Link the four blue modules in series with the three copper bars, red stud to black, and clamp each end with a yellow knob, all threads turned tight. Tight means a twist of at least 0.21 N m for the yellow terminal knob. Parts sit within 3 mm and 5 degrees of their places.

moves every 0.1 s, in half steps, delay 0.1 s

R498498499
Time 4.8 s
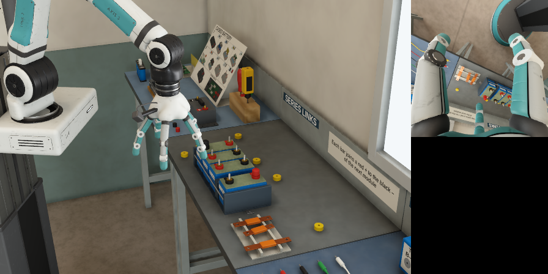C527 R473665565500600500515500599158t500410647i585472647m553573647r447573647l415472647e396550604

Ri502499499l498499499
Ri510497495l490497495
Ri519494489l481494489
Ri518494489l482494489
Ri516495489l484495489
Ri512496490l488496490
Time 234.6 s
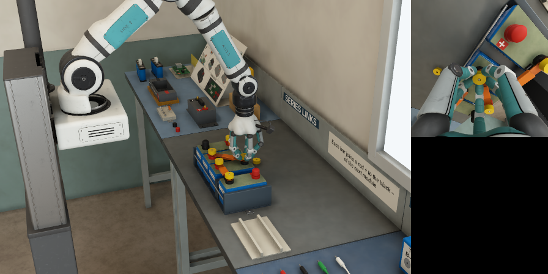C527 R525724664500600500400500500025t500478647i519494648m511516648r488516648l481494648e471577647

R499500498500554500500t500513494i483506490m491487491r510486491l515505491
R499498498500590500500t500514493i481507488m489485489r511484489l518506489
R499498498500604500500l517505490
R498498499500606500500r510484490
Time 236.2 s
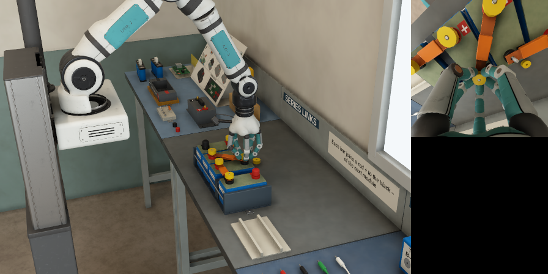C527 R525725664500600500596500529021t500481646i517494646m510515646r489515646l482494646e471577647

R499496498502606501500
R499496498502606501500
R497496497500608500500
R497496497500608500500
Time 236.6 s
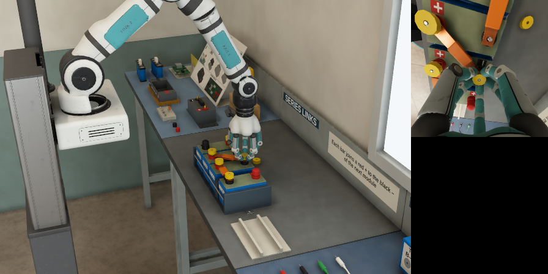C527 R525725664500600500588500452021t500481646i517494647m510515646r489515646l482494646e471577647

R496496499500606500500
R498496499500606500500
R498496499500608500500
R498496499501608498500
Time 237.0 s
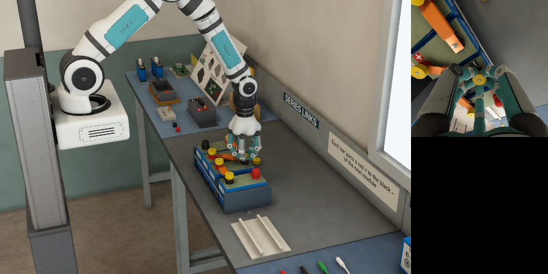C527 R525725664500600500527500404021t500481646i517494647m510515646r489515647l482494646e471577647

R498496499501608498500i483508489r508483489
R498496499502606501500
R498496499502604501500t500510495i486507492m492488492r507486492l514503492
R498496499500588500500t500504498i495502497m497495497r503495497l506501497
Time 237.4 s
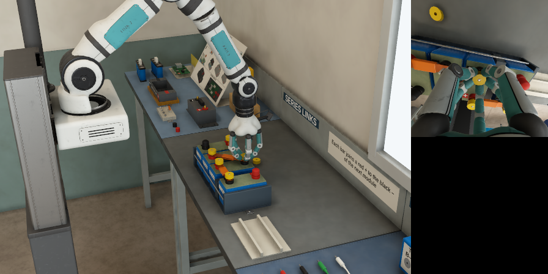C527 R525725664500600500450500413021t500481646i517495646m510515646r489515646l482494646e471577647

R498496499500564500500t500499500i500499500m501500500r500501500l499500500
R498496499500516500500
R499496498500470500500t500499500i500500499m500501500r499500500
R499498498500430500500i500500499r499500500l499500500
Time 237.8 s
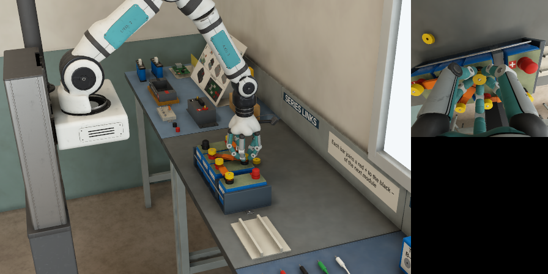C527 R525724664500600500427500432025t500479647i519494647m512516647r489517647l481494647e471577647

R498498499501404498500t500498499i502499499m501502499r498502499l498499499
R498498499501394498500t500497500i504499500m503502499r498503500l496499500
R499498498500394500500
R499498498500394500500t500499500i502499500
